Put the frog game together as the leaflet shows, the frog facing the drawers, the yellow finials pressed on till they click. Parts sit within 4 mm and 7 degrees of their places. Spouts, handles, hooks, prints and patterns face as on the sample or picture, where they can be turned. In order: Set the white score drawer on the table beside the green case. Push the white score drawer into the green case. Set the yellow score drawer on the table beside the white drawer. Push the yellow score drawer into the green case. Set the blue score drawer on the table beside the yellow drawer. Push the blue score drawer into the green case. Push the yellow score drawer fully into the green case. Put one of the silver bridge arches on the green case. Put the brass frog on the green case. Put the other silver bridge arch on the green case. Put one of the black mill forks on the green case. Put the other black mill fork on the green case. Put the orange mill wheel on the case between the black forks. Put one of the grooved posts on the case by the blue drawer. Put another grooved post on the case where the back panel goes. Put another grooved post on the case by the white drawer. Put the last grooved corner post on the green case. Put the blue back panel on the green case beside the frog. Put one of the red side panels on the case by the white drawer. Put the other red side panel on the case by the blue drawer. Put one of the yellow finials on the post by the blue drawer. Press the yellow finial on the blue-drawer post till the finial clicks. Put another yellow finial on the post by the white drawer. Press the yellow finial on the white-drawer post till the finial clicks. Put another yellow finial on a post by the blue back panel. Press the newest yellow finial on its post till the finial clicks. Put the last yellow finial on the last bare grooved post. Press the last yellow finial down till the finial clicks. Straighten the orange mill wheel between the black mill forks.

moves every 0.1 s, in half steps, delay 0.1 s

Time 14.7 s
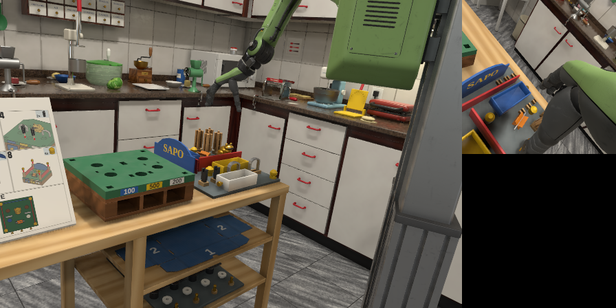C517 R499552562500600500408500539096t515488623i521606624m504606625r487607622e554438559

hold
E492499
E470498
E439495
E406493
E378490
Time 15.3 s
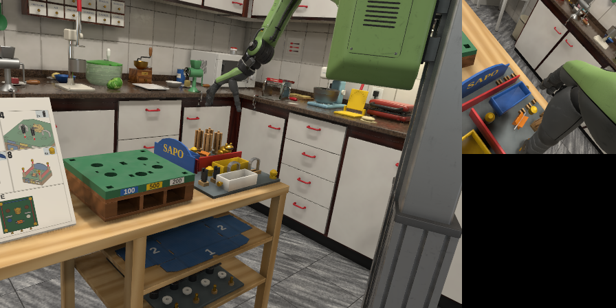C517 R499552562500600500408500539096t515488623i521606624m504606625r487607622e554438559

E359489
E351488
E355489
E370490
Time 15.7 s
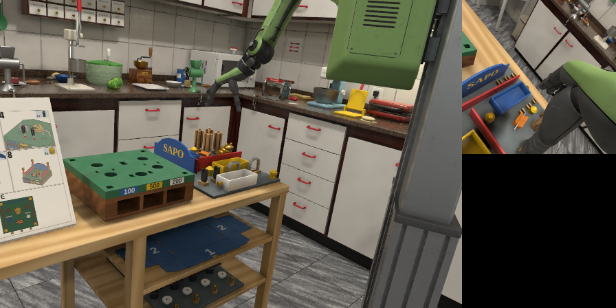C517 R499552562500600500408500539096t515488623i521606624m504606625r487607622e554438559

E396492
E430495
hold
hold
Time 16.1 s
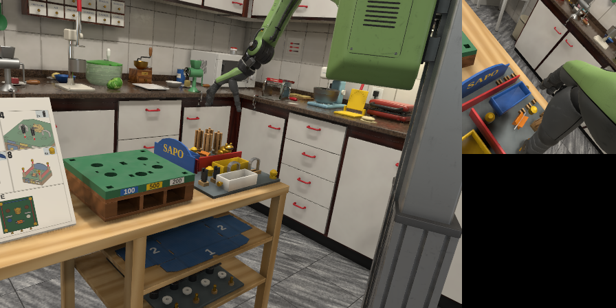C517 R499552562500600500408500539096t515488623i521606624m504606625r487607622e554438559

hold
hold
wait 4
Ri501500500r500492501
Ri502500500m501500500r500462496
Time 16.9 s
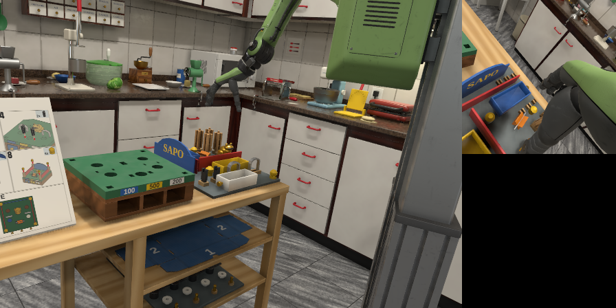C517 R499552562500600500408500539096t515488623i521606624m504606625r487607622e554438559

Rm502500500r502437471
Rm502500500r502447450
Ri501500500r503474454
Rr501496473
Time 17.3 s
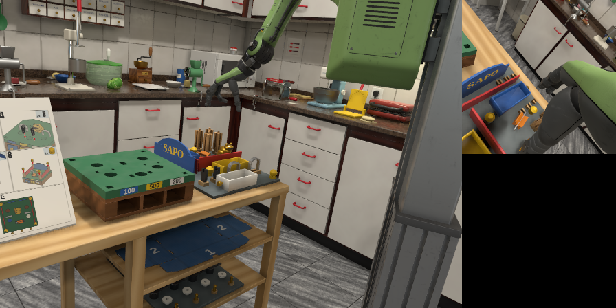C517 R499552562500600500408500539096t515488623i523606624m506606625r489544594e554438559

Rr500500491
Rr500501496
R504494501499502503500t500508501i500489501m500492500
R511482503497504509500t500512501i500485501m500488500
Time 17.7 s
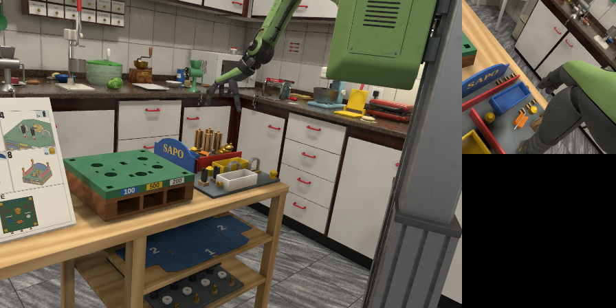C517 R499552562500600500408500539096t515488623i524605624m506606625r490540567e554438559

R523486505494512513500t500512501m500488500
R534502508492520513500t500505500i500496500m500495500
R540518508491528511500t500504500i500499500m500495500
R542524507493532511500t500510501i500495500m500496500r500500499
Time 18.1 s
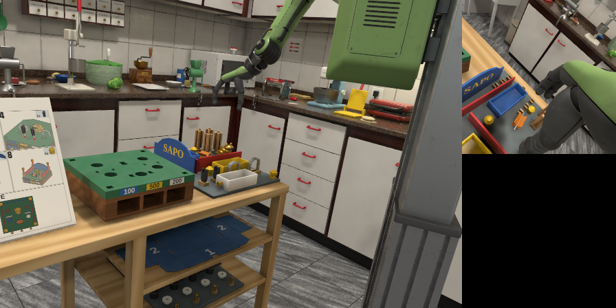C517 R503550563492600496412495547077t515500624i524591625m506594625r490541566e566441564

R544524507492532509500t500502500i500499500m500497500r500499500
R548524506492532509500i500501500
R551524507494532508500
R552524506494534508500t500499500
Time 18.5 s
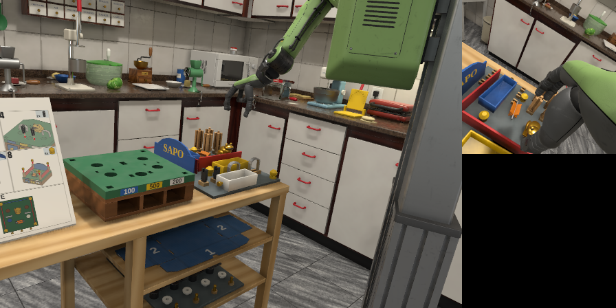C517 R513555565483598493426492567070t515504625i524589626m506590625r490540566e578450569

R551524502494534506500r500501500
R553526502495534504500
R555526501495534504500
R557524501495534504500
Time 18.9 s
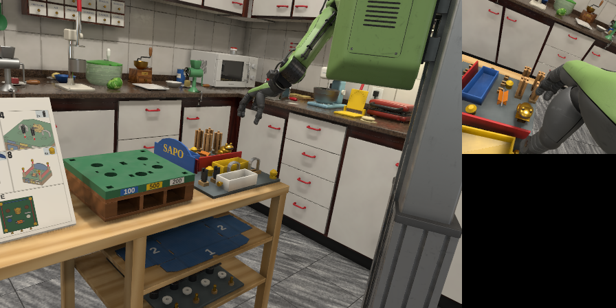C517 R524560566477597494446492584072t515503625i524590625m506590625r490540566e589459571

R559524500495534504500
R560524497494534502500
R562526497494534502500
R561524495496534501500
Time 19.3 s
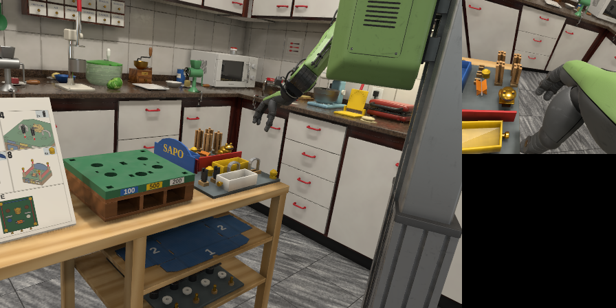C517 R537565566472596497470495595072t515503625i524590625m506590625r490541566e599467571

R559522496496530499500
R553520495496528499500
R549518495497526499500
R542514495497522499500
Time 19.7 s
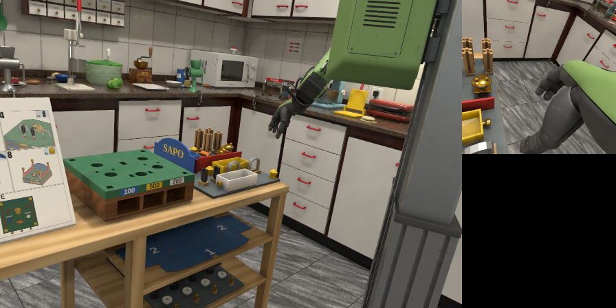C517 R549570565471596500493498600072t515503625i524590625m506590625r490541566e607473570

R528510495497514499500
R514506498
R506502498500502500500
hold
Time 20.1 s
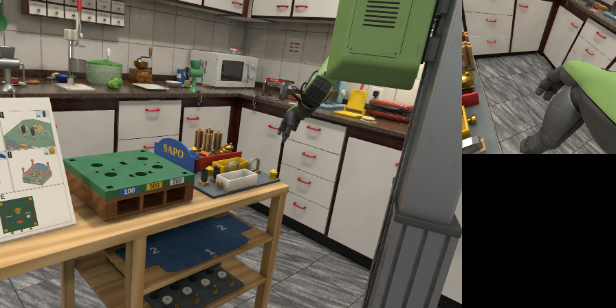C517 R555572564471596502504499600072t515503625i524590625m506590625r490541566e606474570

hold
hold
B499500502
B497500510
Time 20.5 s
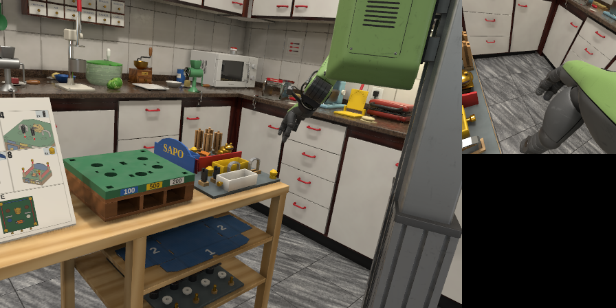C517 R555572564471596502504499600072t515503625i524590625m506590625r490541566e605473570

B493500521
B489500532
B485499542
R499498498 B481499551
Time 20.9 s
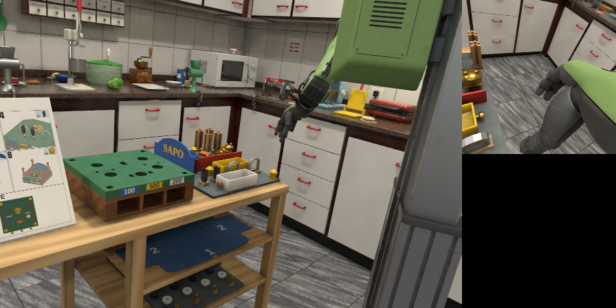C517 R551572562471596501499499600072t515503625i524590625m506590625r490541566e601473570

B478499558
R500500498 B477499565
B475498572
B473498576
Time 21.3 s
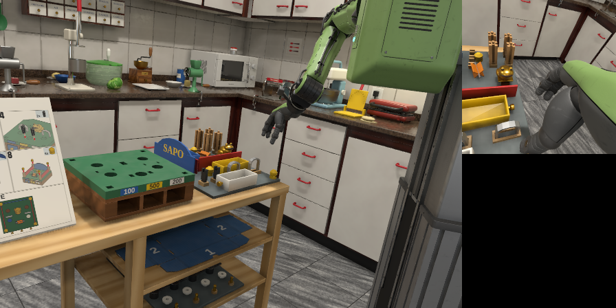C517 R540572551472596496482499598072t515503625i524590625m506590625r490541566e585473568

R498500500 B472498577
R500500500500498500500 B471498579
B471498580
B472498578
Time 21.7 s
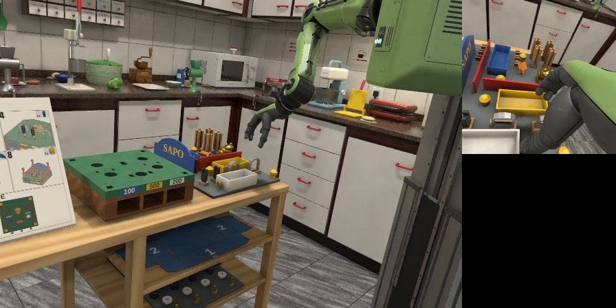C517 R526572534474596489459499591072t515503625i524590625m506590625r490541566e566472561

B473498575
B475498569
B477498563
B480499556
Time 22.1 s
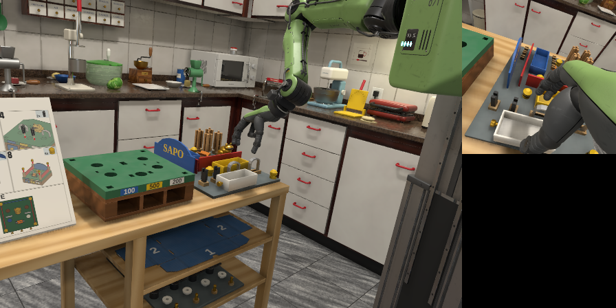C517 R518572515477596483439499579072t515503625i524590625m506590625r490541566e552473550

R502500501 B483499547
B486499539
B489499529
B493499518
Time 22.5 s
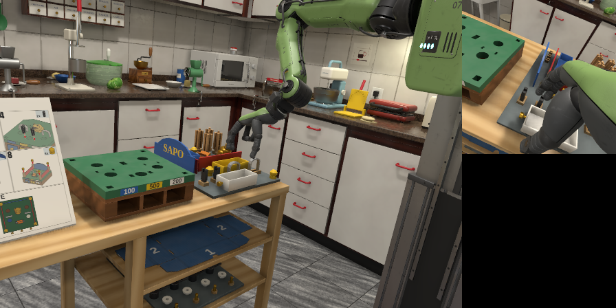C517 R516572502480596480428499569072t515503625i524590625m506590625r490541566e544473543

R500500500 B498499508
R499500502500502500500
hold
hold
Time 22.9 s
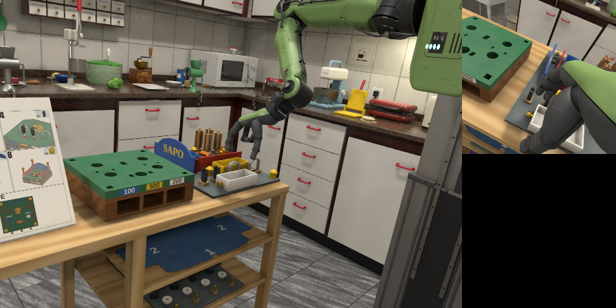C517 R515572499480596479426499567072t515503625i524590625m506590625r490541566e543473541

hold
hold
R501502498 B500500500
R501506498498500499500
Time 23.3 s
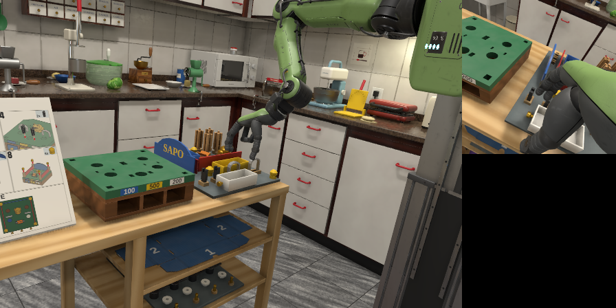C517 R515572499480596480426499567072t515503625i524590625m506590625r490541566e542473540

hold
hold
hold
hold
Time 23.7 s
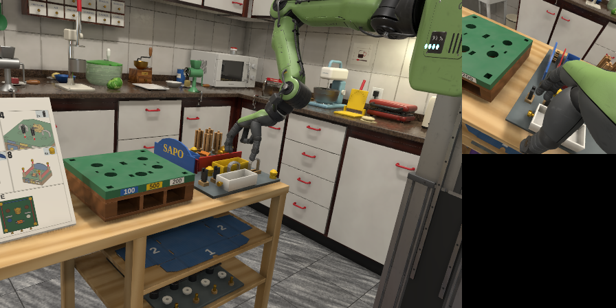C517 R515573499481596479426500567072t515503625i524590625m506590625r490541566e540472539

R493508512503500499500
R487514525504500500500
R487514527504502500500
R492510523504502500500
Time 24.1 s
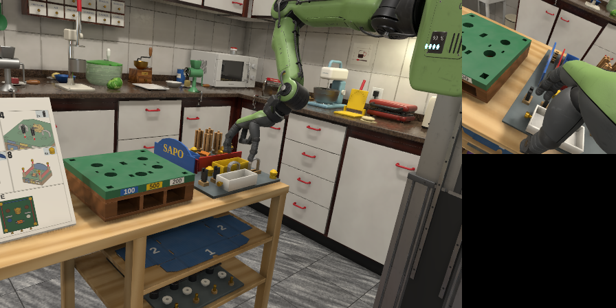C517 R514575501481596481426499567072t515503625i524590625m506590625r490541566e542473540

R493508522504502500500
R493510522
R495510523503502499500
R497510524503502499500
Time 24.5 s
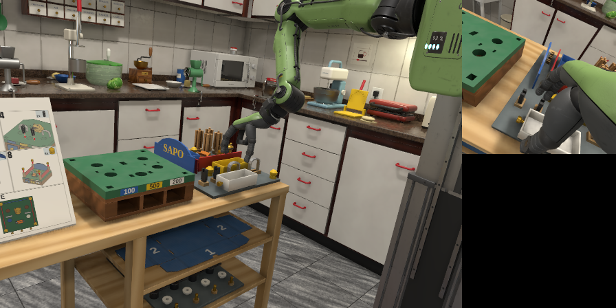C517 R512577507481597483427497568072t515503625i524590625m506590625r490541566e546475543

R498510522503502499500e533518519
R499512521503502499500e555530530
R501512522503502499500
R504512524504502498500e480490490
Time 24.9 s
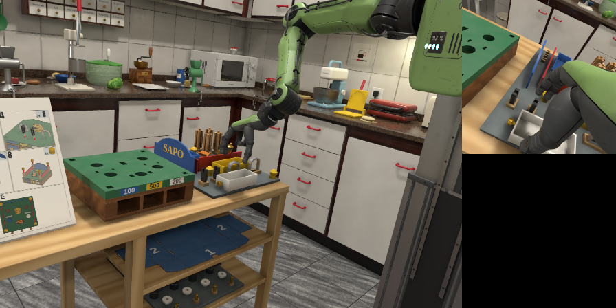C517 R512579512481597486428496569072t515503625i524590625m506590625r490541566e553479547

R506516525503500495500e487492494
R505522522503500495500e537522516
R508518514e574550528
R507514504e584564525
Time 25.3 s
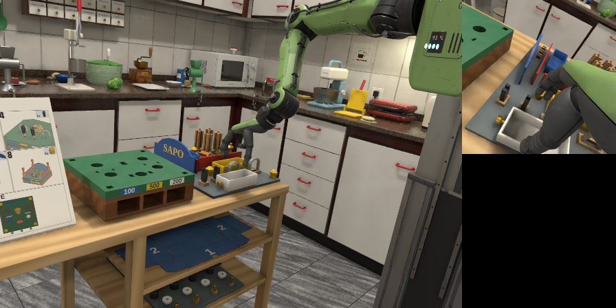C517 R513583517484598488428496570072t515503625i524590625m506590625r490541566e556481548

R501516498
R498522496
R496528495501502498500
R498528496
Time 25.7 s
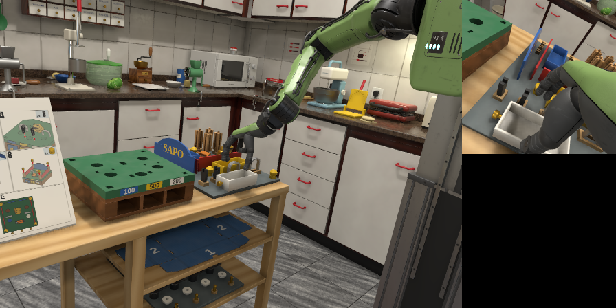C517 R514587518484598489429497570072t515503625i524590625m506590625r490541566e572494552

R500516500
R500504500500500500500
hold
R498498499
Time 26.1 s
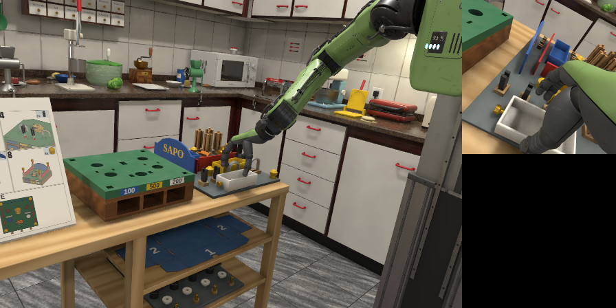C517 R514591517485598489429497571072t515503625i524590625m506590625r490541566e579503550

hold
hold
R500512500
R500526500499500497500
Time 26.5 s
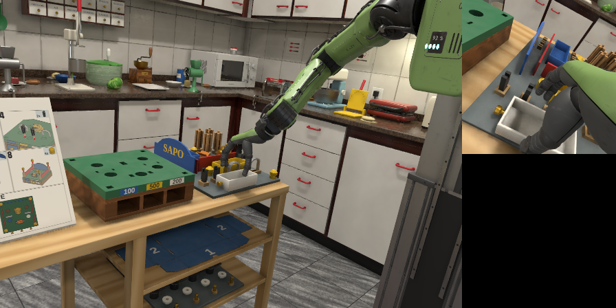C517 R513591517485598489429497571072t515503625i524590625m506590625r490541566e579503550

R500532500
R500528500499500497500
R500524500
R500520500498500499500
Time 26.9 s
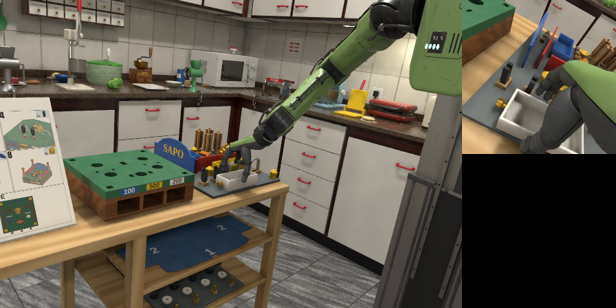C517 R513597517487598488429499571072t515503625i524590625m506590625r490541566e585511547

hold
R500502500
R500500500
hold
Rt500503500i500496500m500496500
R500500500t500511500i500488500m500488500
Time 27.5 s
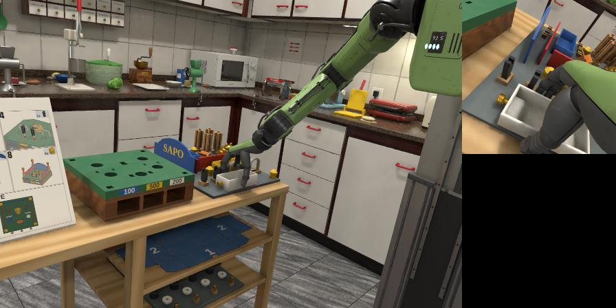C517 R513600517488598488429500571072t515503625i524590625m506590625r490541566e586514546

Rt500511500m500488500
Rt500510500i500488500m500488500
Rt500499500i500500499m500500499
Rt501514498i499495499m500495498r500500498
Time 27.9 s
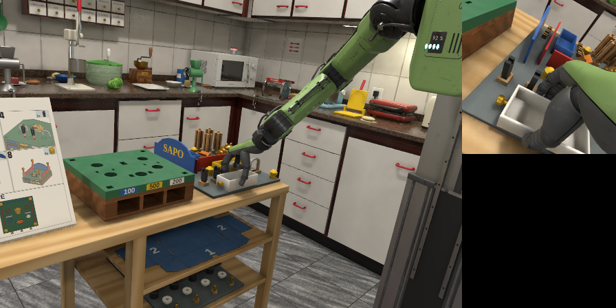C517 R513600517488598488429500571054t515510625i524580626m506580626r490541566e586514546

Rt502530495i499489499m500489497r500500497
Rt503538491i499483498m500483496r500500497
Ri499482497m500482495r500500497
Rt503537490i498478496m499479494r500500497
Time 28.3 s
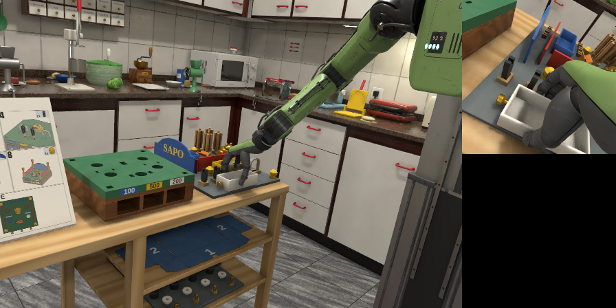C517 R513600517488598488429500571052t515513624i524580626m506580625r490541564e586514546

Rr500500497
Ri498479496r500500497
hold
R500496500t503538490r500501497
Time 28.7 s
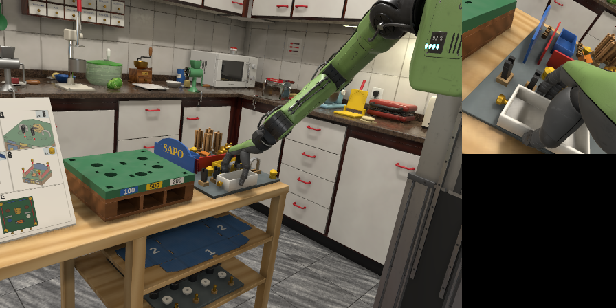C517 R513600517488598488429500571052t515513625i524579625m506579625r490541560e586514546

R500482500502500501500
R501466498502500504500
R501454498501500506500r500501499
R502452501
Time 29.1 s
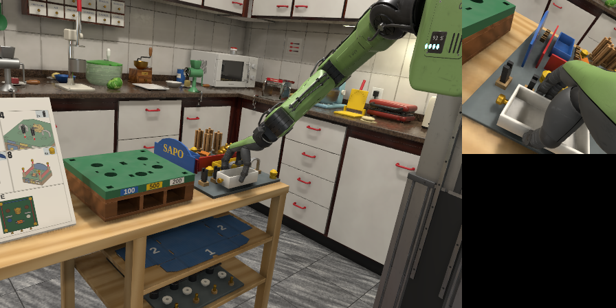C517 R513596517487598488429499571052t515513625i524579625m506579625r490542557e584510548

R502456501500498504500
R500464500
R501474503497498501500
R502482501498498499500
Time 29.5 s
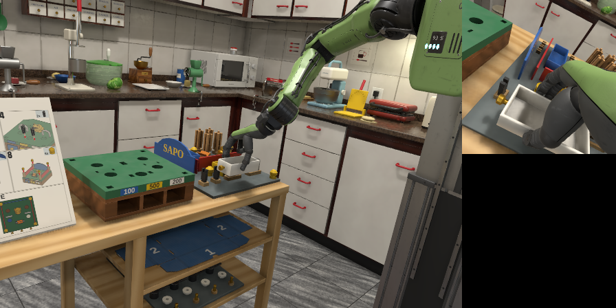C517 R513587518484598488429497570052t515513625i524579625m506579625r490543556e571492552

R506478490504498500500e428448478
R510470480509498501500e451468481
R498470454502488501500e465480485
R486474432491478499500e473486487
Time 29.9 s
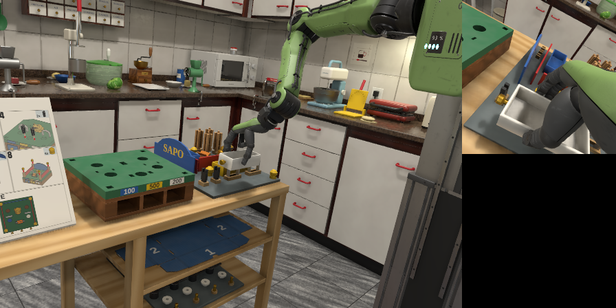C517 R514581516483598490428495569052t515513625i524579625m506579625r490543556e555480548

R498486435494472494500e493498496
R518494450501470491500t502538490m500481495r500501499e511508505
R529498462506468490500e515510507
R532498468509468489500
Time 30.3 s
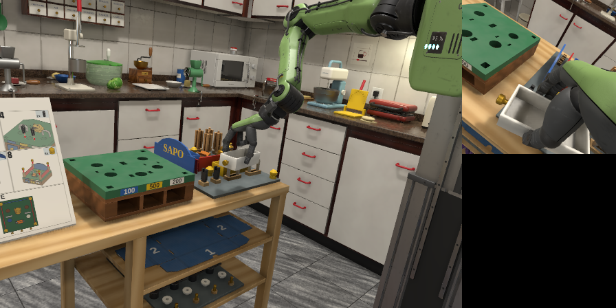C517 R514578503490598485416499554052t515513625i524579625m506579625r490543556e553479547

R533498471509468489500
R530498474511468490500
R521496478510474492500
R512492481507478493500
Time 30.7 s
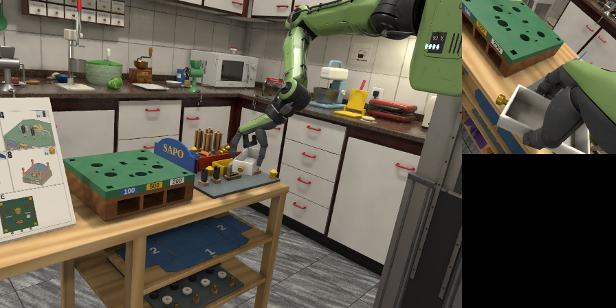C517 R521578497500600491405503532052t515513625i524579625m506580625r490543555e554480548

R516496479508478491500
R522500476509476489500
R528502478507472488500
R532500483506468490500
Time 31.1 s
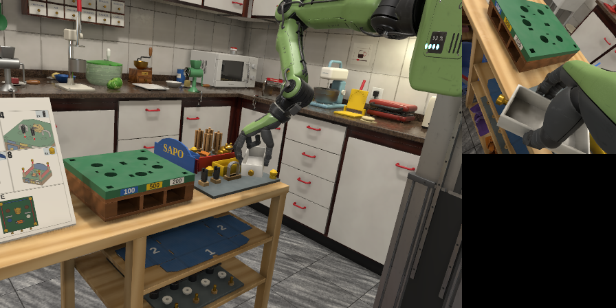C517 R525577493508600498402508516052t515513625i524579625m506580625r490543555e543473541

R539502491508468491500
R542504493507468493500
R536506487504468493500
R528504482503468492500
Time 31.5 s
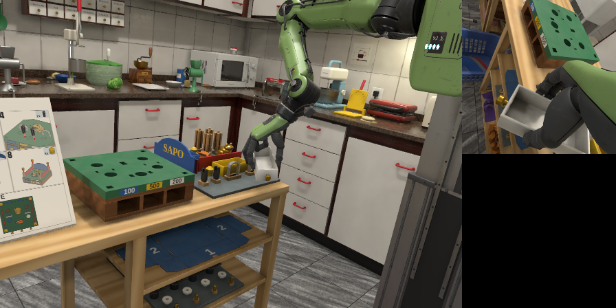C517 R533577490514599507401514493052t515513625i524579625m506580625r490543555e548476544

R523500482502470494500
R521500482500472496500
R519502486499476497500
R515502491498480499500
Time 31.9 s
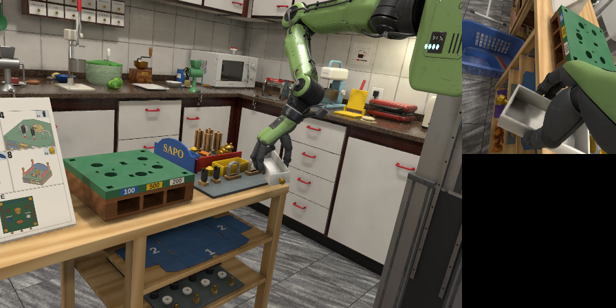C517 R539578487516598511406519471052t515513625i524579625m506580625r490543555e552478546

R509500494498488499500
hold
hold
hold
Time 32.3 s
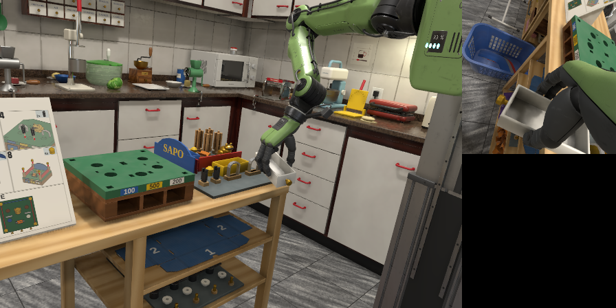C517 R541578486516598512410519462052t515513625i524579625m506580625r490543555e554479548

B501500499
B508500491
B520500476
B535499459
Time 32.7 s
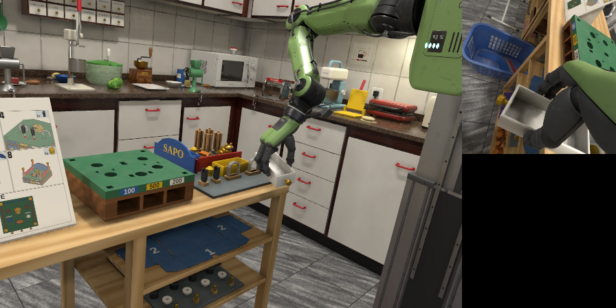C517 R541578486516598512409519463052t515513625i524579625m506580625r490543555e554479548

B546498445
B554497436
R498502499t504538489 B557497433
B556497435
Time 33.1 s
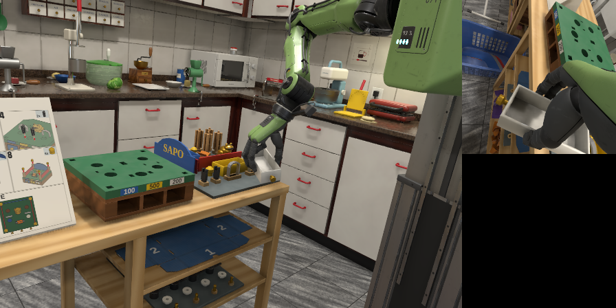C517 R531578491517598510405519477052t515513625i524579625m506580625r490543555e554479551

B550497441
B541498451
B529499467
B514499484
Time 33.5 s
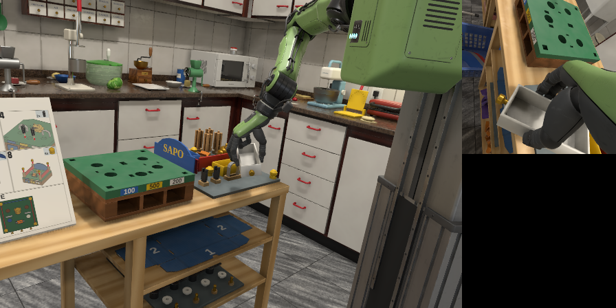C517 R521578500519598506402519494052t515513624i524579625m506580625r490543555e555480554

R502498498 B503499501
B499499517
B499499531
B500499543
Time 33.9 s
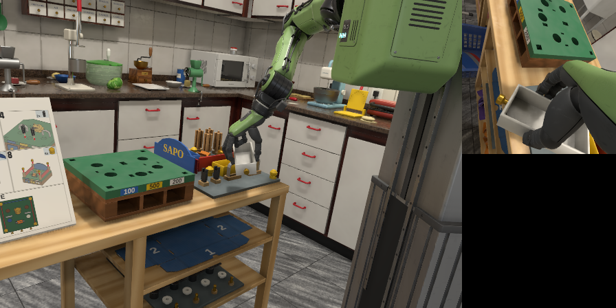C517 R518578500519598506402519495052t515513624i524579625m506580625r490543555e551479554

B500499555
B500499564
R501498498 B500499570
B500499573
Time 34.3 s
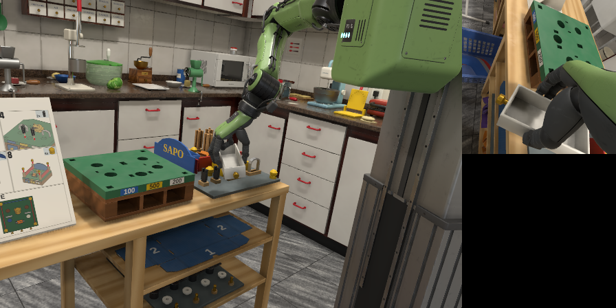C517 R508578489518598509404519480052t515513624i524579625m506580625r490543555e533479547

B500499574
B501499571
B501499566
B500499559
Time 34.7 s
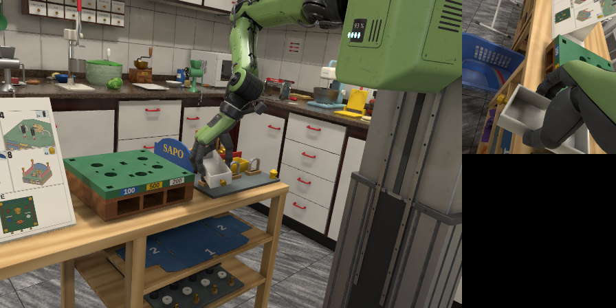C517 R497578470515598513411519460052t515513624i524579625m506580625r490543555e508479532

B500499549
B501499536
B501499523
B500499510
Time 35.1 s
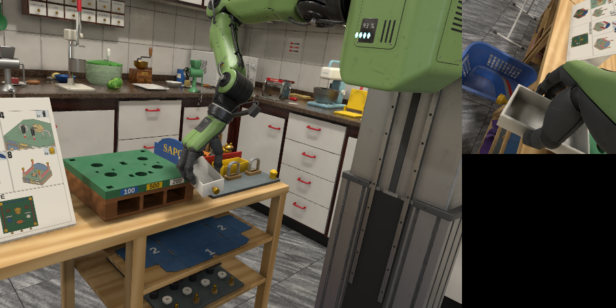C517 R492578456513598515418519446052t515513624i524579625m506580625r490543555e493479519

R501500501
hold
hold
hold
